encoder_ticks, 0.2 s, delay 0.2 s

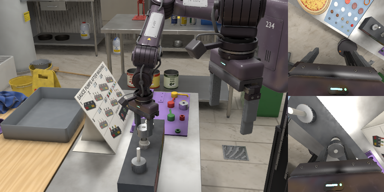R joints 100 26 -121 93 -63 7 -51, 496 -126 984, 0 0 -100, 45 -89 0, 50. L joints -18 140 27 99 -81 46 123, 456 344 1297, 0 0 -100, 0 -100 0, 110. Torso joints 857. Base. Camera 774 817 1601, -26 -86 -44, -96 29 -2
3181,2343,676,3101,1329,2128,1471,50,1842,3638,2357,3170,1124,2569,3443,110,857,0,0,2048

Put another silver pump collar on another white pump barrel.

3171,2343,672,3097,1336,2121,1468,42,1842,3638,2357,3169,1124,2570,3443,110,857,0,0,2048
